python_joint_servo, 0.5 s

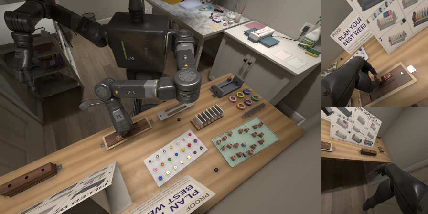R joints 56 114 -33 131 98 -64 29, 318 -401 240, 0 0 -100, 100 0 0, 96, tips 15 -12 123, 21 106 124, 4 106 125, -13 107 122, -28 104 102. L joints 97 10 -97 99 70 -101 127, 445 -8 85, -10 -8 -99, -78 -61 13, 3, tips 15 -33 124, 16 -58 125, 7 -45 63, -10 -43 56, -22 -42 51. Torso joints 277. Base. Camera 721 218 694, -58 -9 -81, -15 99 0
right.servo_j([0.975, 1.988, -0.577, 2.288, 1.717, -1.114, 0.506])
right.gripper.move(0.096)
right.move_thumb(0.015, -0.012, 0.123)
right.move_index(0.021, 0.106, 0.124)
right.move_middle(0.004, 0.106, 0.125)
right.move_ring(-0.013, 0.107, 0.122)
right.move_little(-0.028, 0.104, 0.102)
left.servo_j([1.697, 0.169, -1.695, 1.734, 1.216, -1.763, 2.211])
left.gripper.move(0.003)
left.move_thumb(0.015, -0.033, 0.124)
left.move_index(0.016, -0.058, 0.125)
left.move_middle(0.007, -0.045, 0.063)
left.move_ring(-0.010, -0.043, 0.056)
left.move_little(-0.022, -0.042, 0.051)
torso.move(0.277)
base.move(0.000, 0.000, 0.000)

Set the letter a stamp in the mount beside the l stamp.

right.servo_j([0.977, 1.989, -0.578, 2.287, 1.719, -1.114, 0.503])
left.servo_j([1.673, 0.157, -1.708, 1.726, 1.189, -1.750, 2.230])
left.gripper.move(0.000)
left.move_thumb(0.017, -0.044, 0.121)
left.move_index(0.018, -0.048, 0.122)
left.move_ring(-0.010, -0.044, 0.055)
left.move_little(-0.021, -0.042, 0.051)
